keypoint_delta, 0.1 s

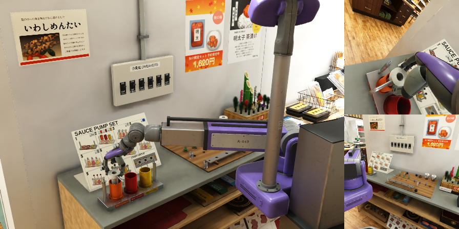R -259 776 1308, 0 100 0, -96 0 29, 47, tips 15 15 122, 24 77 123, 6 77 123, -8 28 64, -17 31 57. Base. Camera 925, 0 36 93, 100 0 0

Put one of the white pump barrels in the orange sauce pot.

R500511501486499503514499494t503531491i498482497m500483495r500500499l501499501 B500500500
